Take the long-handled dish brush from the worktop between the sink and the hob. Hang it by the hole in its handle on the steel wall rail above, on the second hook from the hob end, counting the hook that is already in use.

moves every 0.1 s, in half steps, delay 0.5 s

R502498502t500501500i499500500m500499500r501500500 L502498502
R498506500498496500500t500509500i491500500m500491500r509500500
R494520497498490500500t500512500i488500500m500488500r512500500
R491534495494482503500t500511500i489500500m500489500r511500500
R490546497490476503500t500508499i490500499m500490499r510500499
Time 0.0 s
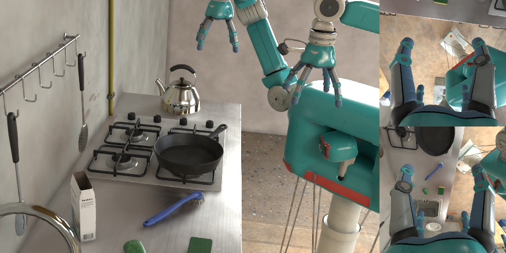C525 R526589591500600500572500431126t500427623i572500623m500572623r428500623e555571647 L581598516500600499428501569126t500573623i573500623m500427623r427500623e650562507

R488554501488472505500t500506500i490500500m500490500r510500500
R488560505485470508500t500505500i489500500m500489500r511500500
R489562507483470508500t500505500i488500500m500488500r512500500
R489562509481470508500t500507500i489500500m500489500r511500500
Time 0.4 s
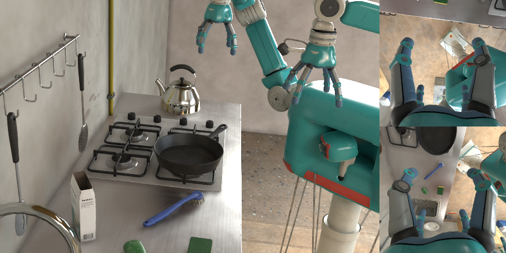C525 R525592590500600499575499434112t500437624i562500624m500562624r438500624e554572648 L581598516500600499428501569126t500573623i573500623m500427623r427500623e650562507

R491560511481470510500t500508500i496500500m500496500r504500500 L500498500
R493560511483470512500t500508500i495500500m500495500r505500500
R491558509483470512500t500508500
R491558509483470514500t500501500i491500499m500491499r509500499
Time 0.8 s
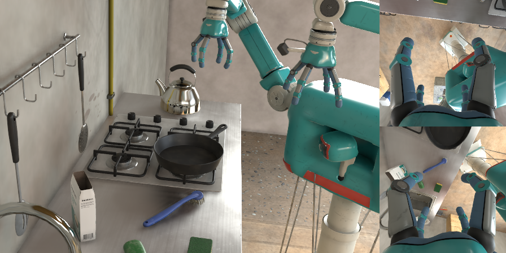C525 R522605590497599488588497452092t500445623i551500623m500551623r449500623e548580657 L581598516500600499428500569126t500573623i573500623m500427623r427500623e650562507

R491560507485468516500t500514497i474500493m500474493r526500493e459614516
R491562507487468515500t500505499i494500499m500494499r506500499
R490562505489470515500t500501500i507500501m500507501r493500501
R490562501491468515500
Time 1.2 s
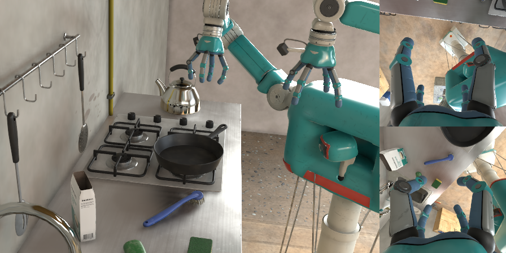C525 R520618592493596474596500473075t500454623i543500623m500543623r457500623e539598668 L581598516500600499428501569126t500573623i573500623m500427623r427500623e650562507

R487562495493468515500
R485564491497466514500
R484566485502466516500
R484564481506468516500
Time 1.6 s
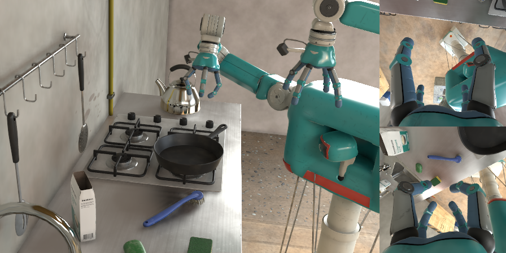C525 R517632593490592462600509496051t500463622i528500621m500528621r472500621e530622672 L581598516500600499428501569126t500573623i573500623m500427623r427500623e650562507

R481562476509468513500
R481560470511466511500
R480558466513466509500
R480556464517468508500
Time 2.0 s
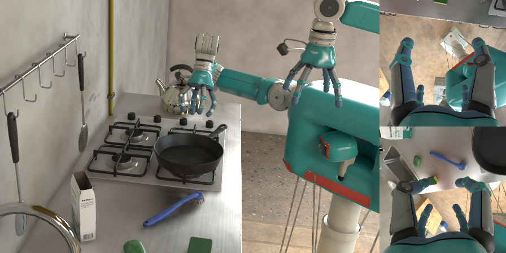C525 R514646592490589456596520520067t500460623i540500623m500540623r460500623e528641672 L581598516500600499428501569126t500573623i573500623m500427623r427500623e650562507

R480554462519470506500
R480552460519470504500
R480550458520468502500
R480550458520468502500
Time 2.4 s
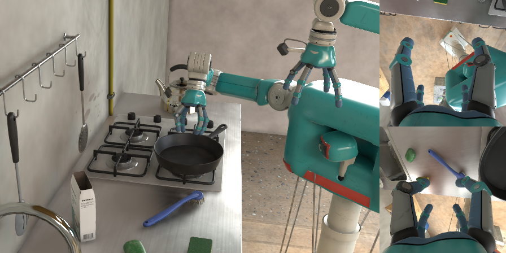C525 R510660586493592460585526545068t500459623i540500623m500540623r460500623e528645670 L581598516500600499428501569126t500573623i573500623m500427623r427500623e650562507

R482548458520470500500
R482548460522470498500
R482548462520470498500e481514430
R482548462518470498500e485510435
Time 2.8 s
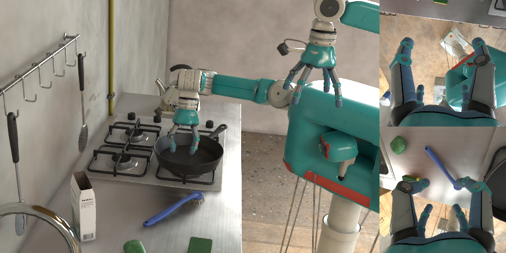C525 R505672578497596473571521567068t500459623i540500623m500540623r460500623e521643662 L581598516500600499428501569126t500573623i573500623m500427623r427500623e650562507

R484548463516468498500e490514437
R485548467516466496500e492508440
R485548473512466497500e493498450
R488550481506466499500e499508468
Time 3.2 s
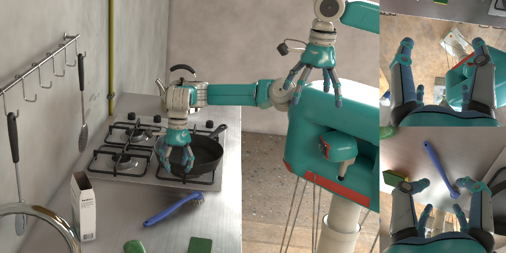C525 R501684569503599488553508584068t500459623i540500623m500540623r460500623e515650645 L581598516500600499428501569126t500573623i573500623m500427623r427500623e650562507

R493546489502468500500
R495540492500472500500
R495532494500476500500
R498522496500482500500
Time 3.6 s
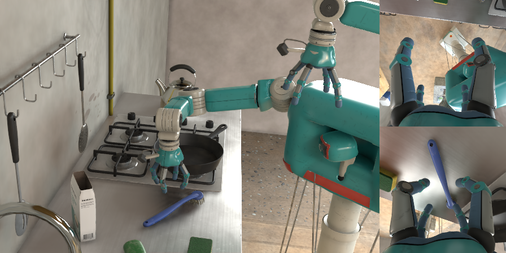C525 R497695561507600502531496595068t500459623i540500623m500540623r460500623e512652631 L581598516500600499428501569126t500573623i573500623m500427623r427500623e650562507

R498512498500490500500
R500504502
hold
hold
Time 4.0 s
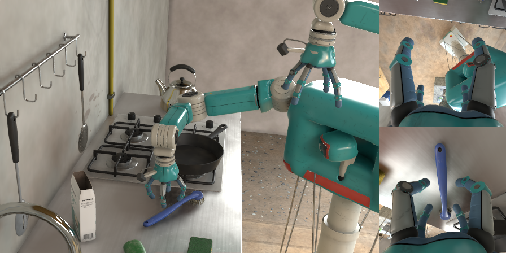C525 R495705559507600506509494599068t500459623i540500623m500540623r460500623e512654625 L581598516500600499428501569126t500573623i573500623m500427623r427500623e650562507

hold
hold
hold
hold
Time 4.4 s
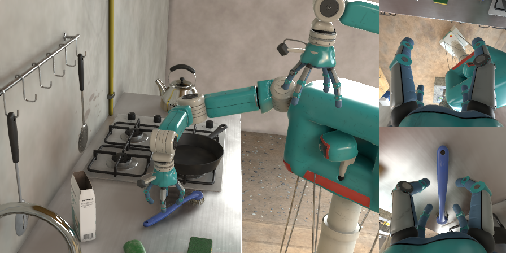C525 R494708558506600506502494600068t500459623i540500623m500540623r460500623e512655624 L581598516500600499428501569126t500573623i573500623m500427623r427500623e650562507

hold
R502494502
hold
hold
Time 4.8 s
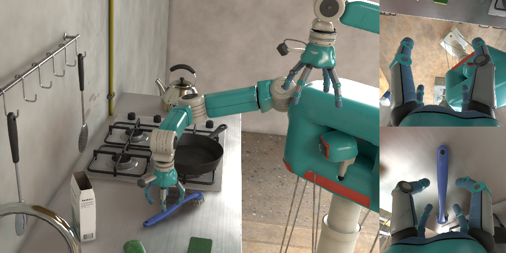C525 R494707558506600506502494600068t500459623i540500623m500540623r460500623e512655624 L581598516500600499428501569126t500573623i573500623m500427623r427500623e650562507

hold
R500514500t500505500i495500500m500495500r505500500
R500530498500502500500
R500538498t500505500i495500500m500495500r505500500
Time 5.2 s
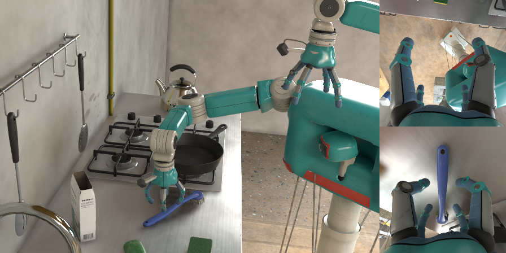C525 R494707559506600506502494600068t500459623i540500623m500540623r460500623e512655625 L581598516500600499428501569126t500573623i573500623m500427623r427500623e650562507

R500536498t500505500i495500500m500495500r505500500
R502530500t500505500i495500500m500495500r505500500
R502518502t500505500i495500500m500495500r505500500
R500506502t500505500i495500500m500495500r505500500
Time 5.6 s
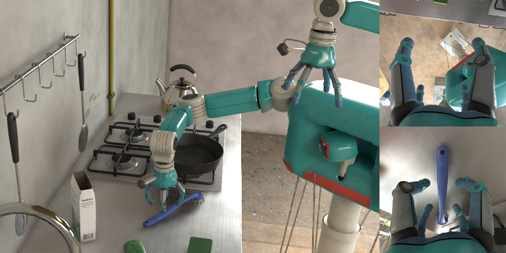C525 R494709558506600506503494600064t500462623i539500623m500539623r461500623e512656624 L581598516500600499428501569126t500573623i573500623m500427623r427500623e650562507

Rt500505500i495500500m500495500r505500500
Rt500505500i495500500m500495500r505500500
Rt500505500i495500500m500495500r505500500
Rt500505500i495500500m500495500r505500500
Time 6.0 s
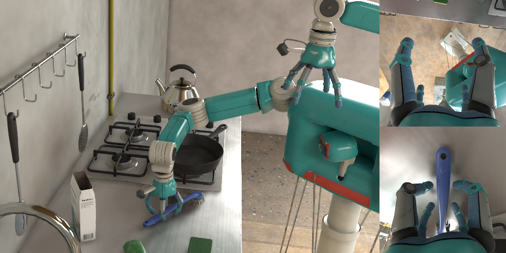C525 R494717558507600506503494600052t500468623i533500623m500533623r467500623e513659623 L581598516500600499428501569126t500573623i573500623m500427623r427500623e650562507

Rt500505500i495500500m500495500r505500500
Rt500499500i500500499m500495500r505500500
Ri501500500m500499500r503500500
Rt500506498i492500497m500493497r506500497
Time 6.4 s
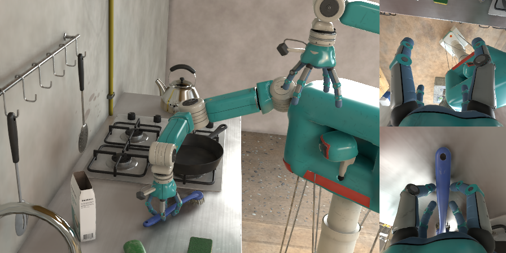C525 R494718558507600506503494600040t500474623i527500623m500527623r473500623e514660623 L581598516500600499428501569126t500573623i573500623m500427623r427500623e650562507

Rt500511496i485500495m500487494r513500494
Rt500514495i481500492m500483492r517500492
Rt500511495i483500493m500483492
R502488502
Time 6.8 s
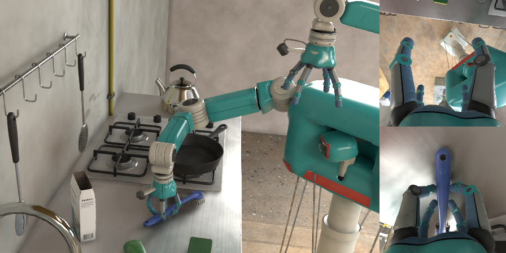C525 R494717558506600506503494600035t500475624i526500623m500524624r477500624e514660623 L581598516500600499428501569126t500573623i573500623m500427623r427500623e650562507

R502472502i483500493
R500448500t500508497
R498428502
R497410506
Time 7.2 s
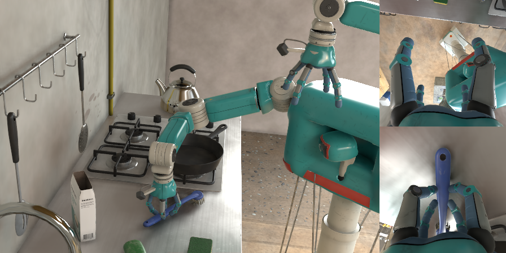C525 R494717558506600506503494600029t500480622i523500623m500522623r478500623e514660623 L581598516500600499428501569126t500573623i573500623m500427623r427500623e650562507

R493396509500502500500
R489390511498504500500e489440507
R487390513498506502500e491430515
R486390518496510504500i483501493m499484493r516501493e494424517
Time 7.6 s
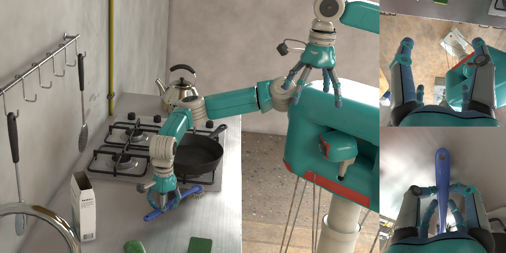C525 R494710558506600506503494600029t500480622i523500623m500522622r479500623e513657624 L581598516500600499428501569126t500573623i573500623m500427623r427500623e650562507

R482392520495514507500i483501493m499484493r516501493e498430520
R476394522493518509500i483502493m499484493r516502493e502430520
R472396525493522509500i483502493m499484493r516502493e506436523
R469398527493524511500i483502493m499484493r516502493e508444521
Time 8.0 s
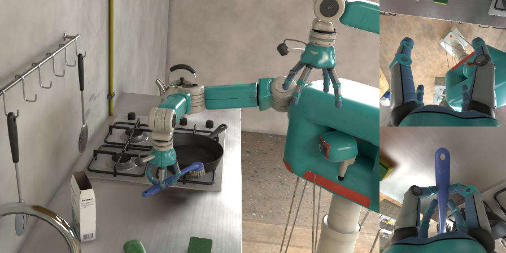C525 R492688560506600505505495600029t500480622i523500623m500522622r479500623e511647626 L581598516500600499428501569126t500573623i573500623m500427623r427500623e650562507

R467398529491526515500i483502492m499484493r515502493e510444521
R463402530492530517500i483502492m499484493r516502493e512448521
R461410532492532517500i483502492m499484493r515502493
R457416530494532519500i483502492m499484493r516502493
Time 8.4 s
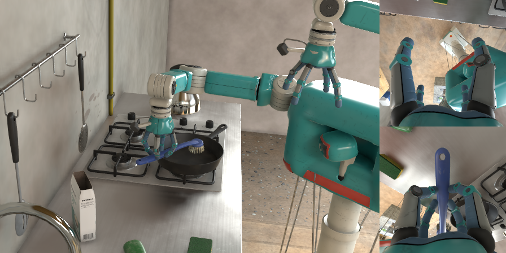C525 R487666564500600500517500599029t500480622i523500623m500522623r479500623e510631630 L581598516500600499428501569126t500573623i573500623m500427623r427500623e650562507

R455422531496532519500i483503492m499484493r516503493e511462505
R451426531496532519500i483503492m499484493r516503493e510462501
R449428531496532520500i483503492m499484493r515503493
R443434530498530520500i483503492m499484493r515503493
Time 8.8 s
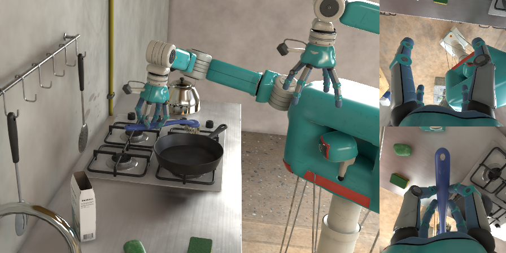C525 R479645570489599495537509593029t500480622i523500623m500522623r479500623e512619634 L581598516500600499428501569126t500573623i573500623m500427623r427500623e650563507

R433436529500530520500i483503492m498484493r516503493
R430442525500526518500i483503492m498484493r516503493
R432450521499520514500i483503492m498484493r515503493
R441462516501514508500i483503492m498484493r515503493
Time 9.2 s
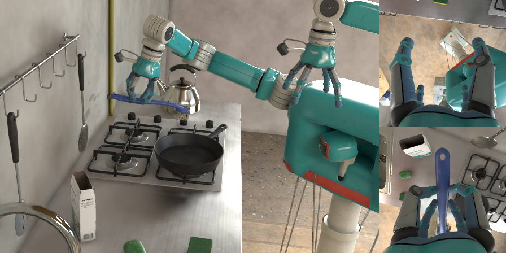C525 R468628577474596495556519581029t500480622i523500623m500522623r479500623e514611635 L581598516500600499428500569126t500573623i573500623m500427623r427500623e650562507

R455476511i483503492m498484493r515503493
R472486503500502504500i483503492m498484493r516503493
R490492501i483503492m498484493r516503493
Ri483503492m498484493r515503493
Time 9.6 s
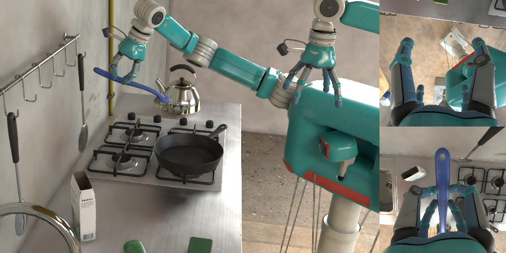C525 R454616583461592502568528568029t500480622i523500623m500522623r479500623e515606629 L581598516500600499428501569126t500573623i573500623m500427623r427500623e650562507

Ri483504492m498484493r515504493
Ri483504492m498484493r515504493
Ri483504492m498484493r516504493
Ri483504492m498484493r515504493
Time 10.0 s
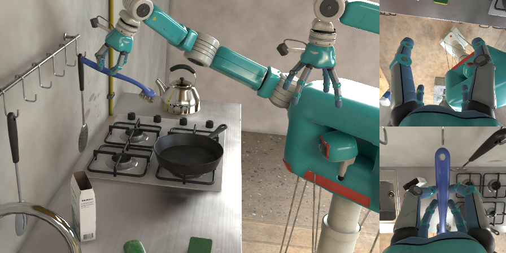C525 R445612585458591504571530564029t500480622i523500623m500522623r479500623e516602620 L580598516500600499428501569126t500573623i573500623m500427623r427500623e650562507

Ri483504492m498484493r515504493
Ri483504492m498484493r515504493
Ri483504492m498484493r515504493
Rt500508497i483504492m498484493r515504493
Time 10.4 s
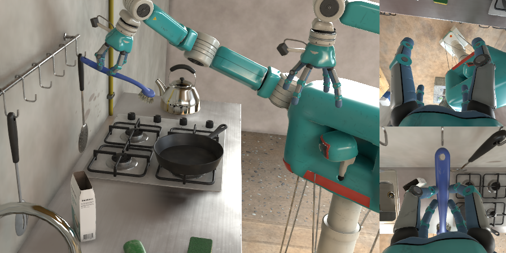C525 R445611585458591504570530564029t500480622i523500623m500522623r479500623e516602620 L581598516500600499428501569126t500573623i573500623m500427623r427500623e650562507

R498496502i483504492m498484493r515504493
R494494503i483504492m498484493r515504493
R488490501500502500500i484504492m498484493r516504492
R484488500498502500500i484504492m498484493r516504493
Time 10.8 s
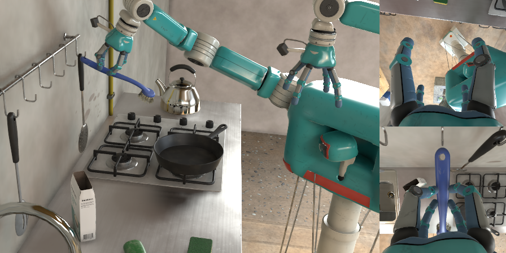C525 R445611585458591504570530564029t500480622i523500623m500522623r479500623e516602620 L581598516500600499428501569126t500573623i573500623m500427623r427500623e650562507

R484490500i484504492m498485493r515504493
R488494501500502500500i484504492m498485493r515504493
R492496503t500508496i484504493m498483492r515504493
R494500503i484504493m498483492r515504493
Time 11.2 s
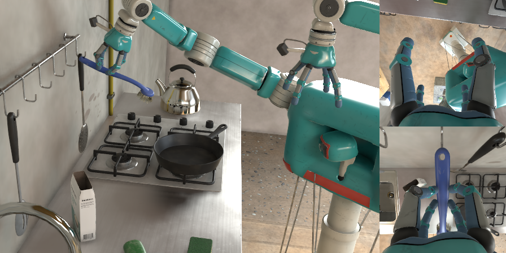C525 R443611585458591504571530564029t500480623i523500623m500522623r479500623e516601619 L581598516500600499428501569126t500573623i573500623m500427623r427500623e650562507

R496502502i484504493m498484493r514505494
R498504500i484505493m498485493r513505494
R498506500i484505493m498485493r513505494
R498508502i484505493m498485493r513505494
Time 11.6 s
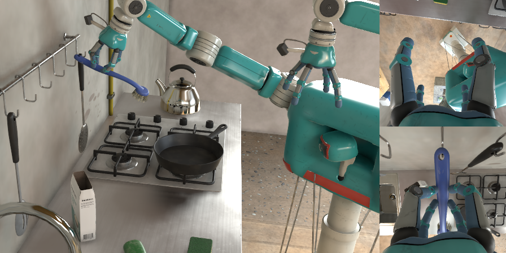C525 R440610585458591504572530563029t500479623i523500622m500522622r479500622e517599613 L581598516500600499428501569126t500573623i573500623m500427623r427500623e650562507

R500506502i485505493m497485493r514505494
R500504502i485505493m497484493r514505494
R500506502498500502500i485505493m497485493r514505494
R500508502498500504500i485505493m497485493r513505494
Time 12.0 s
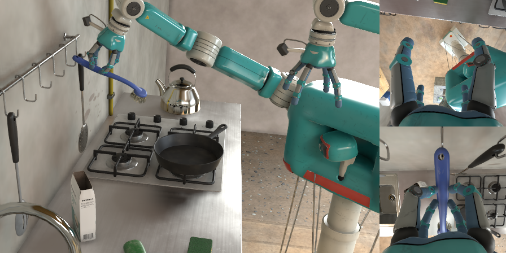C525 R439611585458591504572530563029t500479623i522500622m500521622r479500622e517599611 L581598516500600499428501569126t500573623i573500623m500427623r427500623e650562507

R500508502501500506500i485505493m497484492r513505494
R500506500501500506500i485505494m497484493r514505494
R500508500501500508500i485505494m497484493r514505494
R498508500501498508500i485505493m497484493r513505494
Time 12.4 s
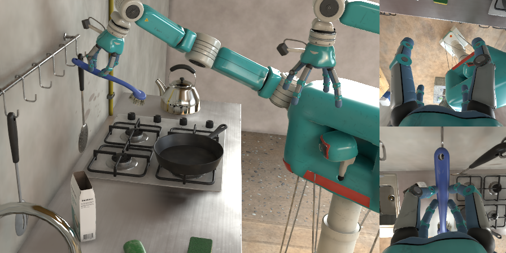C525 R438613585458590504572531563029t500479623i523500622m500521622r479500622e517600613 L581598516500600499428501569126t500573623i573500623m500427623r427500623e650562507

R496512502501498514500i485505493m497485493r513505494
R496514502502500524500i485505493m497485493r513505494
R494518503503500530500i485505494m497485493r514505494
R492520503501500534500i485505493m497484493r513505494
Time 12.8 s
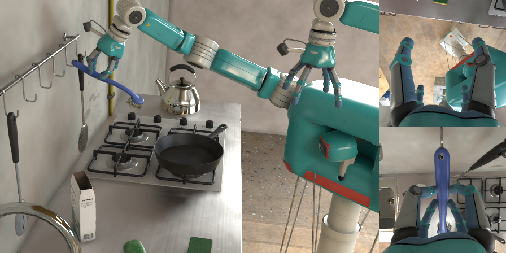C525 R438616585453588504570534562029t500479623i523500622m500521622r479500622e515603618 L581598516500600499428501569126t500573623i573500623m500427623r427500623e650562507

R490520503502500536500i485505494m497484493r514505494
R490518501502498536500i485505493m497485493r514505494
R488518501503498534500i485505493m497485493r513505494
R486518503503500534500i485505493m497485493r513505494
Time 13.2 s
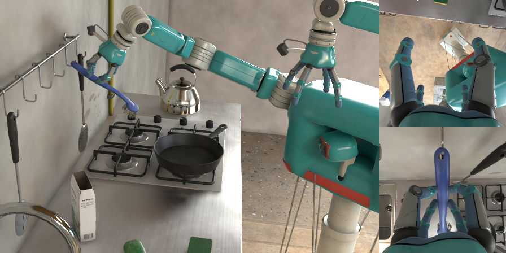C525 R436619585441581506565542563029t500479623i523500622m500521622r479500622e514607626 L581598516500600499428501569126t500573623i573500623m500427623r427500623e650562507

R486516501502500536500i485505493m497485493r513506494
R484514502502500536500i485505494m497484493r514505494
R482514502503500534500i485505493m497485493r513506494
R482512502503500532500i485505493m497485493r513505494
